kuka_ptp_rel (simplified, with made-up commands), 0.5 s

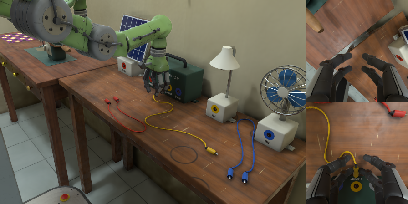R joints -12 -5 53 46 141 117 61, 511 -106 52, -2 1 -100, -3 100 1, 29, tips 19 -22 147, 18 22 147, -18 10 147, -18 -16 148. L joints 23 -28 81 51 136 125 -106, 447 355 135, 6 2 -100, 78 -63 3, 24, tips 18 20 147, 18 -20 147, -18 -20 147, -18 20 146. Torso joints 744. Base. Camera -147 -829 522, 59 66 -47, 76 -66 2

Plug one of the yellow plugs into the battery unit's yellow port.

R: PTP_REL {A1 -0.04, A2 3.95, A3 -2.12, A4 -2.59, A5 0.00, A6 -1.80, A7 -2.10}
R: GRIP(28.8)
L: PTP_REL {A1 -0.05, A2 0.19, A3 -0.10, A4 -0.15, A5 -0.01, A6 -0.02, A7 0.06}
L: GRIP(24.1)
